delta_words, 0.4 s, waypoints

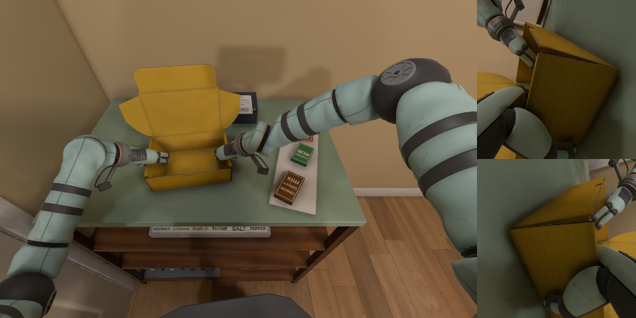R -32 520 450, -2 85 53, -100 3 -8, 4, tips 9 30 103, 17 46 103, 3 48 104. L -252 512 419, -4 87 49, -97 8 -21, 29, tips 13 -20 104, 17 -62 105, 3 -62 104. Base. Camera 536, 1 76 65, 100 -1 0

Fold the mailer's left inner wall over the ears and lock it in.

R right 2 down 9 away 1 ccw 1 tipleft 1 close 4t505518493i500492497m500496498 L left 2 down 5 away 1 tipaway 1 close 21t500489498i500510499m500506500 B500499500
